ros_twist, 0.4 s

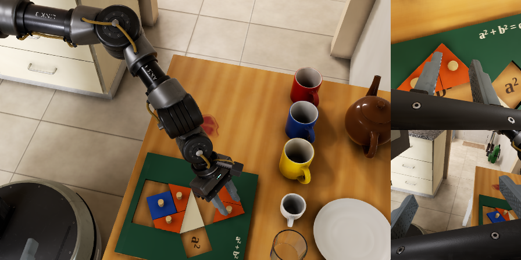R 392 -217 326, -14 97 -18, 91 20 36, 110. L 756 76 68, 48 -24 -84, -45 -90 0, 38. Camera 788 -378 1117, -13 52 -84, 97 24 -1

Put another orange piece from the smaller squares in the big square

right_twist: {linear: {x: 0.000, y: 0.000, z: 0.000}, angular: {x: 0.00, y: 0.00, z: 0.00}}
right_gripper: {position: 0.110}
left_twist: {linear: {x: -0.001, y: -0.001, z: -0.034}, angular: {x: 0.00, y: 0.00, z: 0.00}}
left_gripper: {position: 0.038}
